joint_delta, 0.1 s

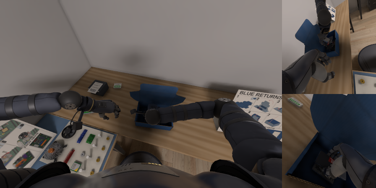R joints 58 28 -99 120 18 -96 108, 413 -65 60, 0 0 -100, 97 -22 0, 43, tips 14 17 124, 21 74 125, 4 75 125, -12 75 122, -28 70 109. L joints 93 71 -116 136 80 -37 -9, 347 160 172, 0 0 -100, -29 96 0, 30, tips 15 -24 124, 21 -69 125, 4 -70 125, -13 -70 122, -27 -72 109. Torso joints 760. Base. Head -1 52. Camera 125 -1 664, 61 -1 -79, -1 -100 0

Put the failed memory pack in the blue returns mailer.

R488498492484485515503485t500524495i500487498m500492498r500497500l500500500 L500500500501500500501501t500500500i500499501m500500500r500500500l500500500 B500500500 E500500
